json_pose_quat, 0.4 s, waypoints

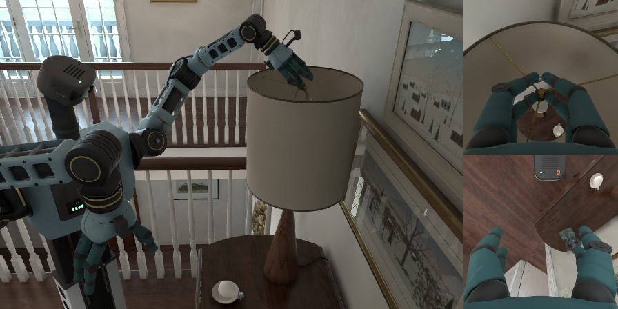R 492 -128 1475, 0 0 -100, 0 100 0, 112, tips 19 -66 131, 19 66 131, -19 66 131, -19 -66 131. L 408 602 1622, 68 36 -64, 47 -88 0, 3, tips 19 9 131, 19 -10 130, -19 -11 130, -19 14 130. Camera 951 -326 1973, -58 64 -51, 74 68 1
{"right": {"position": [0.492, -0.128, 1.475], "rotation": [0.000, -0.001, -1.000, 0.000], "gripper": 0.112, "thumb": [0.019, -0.066, 0.131], "index": [0.019, 0.066, 0.131], "middle": [-0.019, 0.066, 0.131], "ring": [-0.019, -0.066, 0.131]}, "left": {"position": [0.408, 0.602, 1.622], "rotation": [0.104, -0.879, -0.218, -0.412], "gripper": 0.003, "thumb": [0.019, 0.009, 0.131], "index": [0.019, -0.010, 0.130], "middle": [-0.019, -0.011, 0.130], "ring": [-0.019, 0.014, 0.130]}}

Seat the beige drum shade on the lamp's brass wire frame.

{"left": {"position": [0.410, 0.603, 1.620], "rotation": [0.106, -0.878, -0.217, -0.413], "gripper": 0.024, "thumb": [0.019, 0.020, 0.132], "index": [0.019, -0.020, 0.131], "middle": [-0.019, -0.021, 0.131], "ring": [-0.019, 0.022, 0.132]}}
